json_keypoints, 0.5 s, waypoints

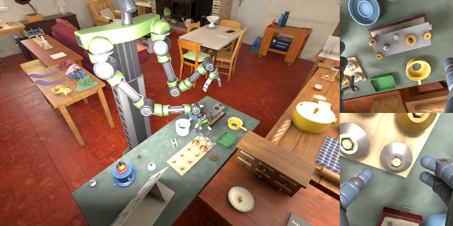R 521 206 839, 0 0 -100, -90 -44 0, 63, tips 0 -40 146, 12 39 146, -12 39 146. L 385 481 1067, 0 0 -100, 34 94 0, 126, tips 0 75 145, 12 -74 147, -12 -74 147. Base. Camera 1036 -610 1875, -55 51 -66, 70 71 -3
{"right": {"points": [520.8, 207.0, 958.9, 557.9, 224.5, 838.8, 483.6, 188.3, 839.1], "thumb": [0.0, -40.4, 145.6], "index": [11.5, 39.4, 146.5], "middle": [-11.5, 39.3, 146.4]}, "left": {"points": [384.7, 481.1, 1186.6, 410.0, 549.7, 1066.7, 359.9, 412.4, 1066.6], "thumb": [0.0, 75.2, 145.4], "index": [11.5, -74.1, 146.5], "middle": [-11.5, -74.1, 146.5]}, "base": [0.0, 0.0, 0.000]}

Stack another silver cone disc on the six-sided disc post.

{"right": {"points": [521.4, 206.8, 914.0, 558.7, 224.4, 793.9, 483.9, 188.1, 794.1], "thumb": [0.0, -40.6, 145.6], "index": [11.5, 39.8, 146.5], "middle": [-11.5, 39.6, 146.4]}, "left": {"points": [384.6, 480.6, 1186.8, 410.0, 549.4, 1067.0, 359.9, 412.2, 1066.7]}, "base": [-0.1, 0.1, 0.000]}
